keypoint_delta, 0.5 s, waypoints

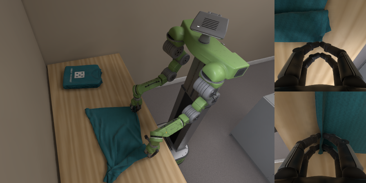R 93 1284 953, -1 100 0, -98 -1 -22, 0, tips 19 -4 148, 18 13 147, -18 10 147, -18 -5 147. L 203 1257 548, 1 100 0, 83 -1 56, 0, tips 18 5 146, 18 -8 146, -18 -6 146, -18 6 146. Base. Camera 2100, 6 74 67, 100 -8 0

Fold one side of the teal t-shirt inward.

R501502501496500499505501501t500528482i500461476m500463476r500537474 L497512500t500498499i500502499m500504498r500496498 B500500500
